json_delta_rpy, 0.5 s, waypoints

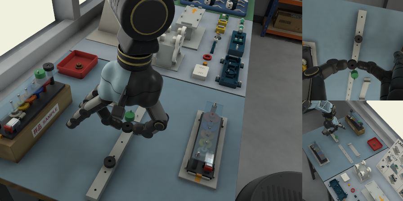R 714 224 76, 5 1 -100, 100 2 5, 21, tips 0 -24 158, 30 114 166, 0 20 160, -30 114 166. Camera 595 589 502, 15 -74 -66, -96 -26 8

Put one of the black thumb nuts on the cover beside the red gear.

{"arm": {"position": {"x": -89.5, "y": -81.3, "z": 23.7}, "rotation": {"roll": -0.5, "pitch": 0.4, "yaw": 18.9}, "grip": 0.04, "thumb": {"thumb_x": 0.0, "thumb_y": 0.2, "thumb_z": 0.2}, "index": {"index_x": 0.0, "index_y": -2.1, "index_z": 1.6}, "middle": {"middle_x": 0.0, "middle_y": -2.5, "middle_z": -0.8}, "ring": {"ring_x": 0.0, "ring_y": -3.1, "ring_z": 2.1}}}
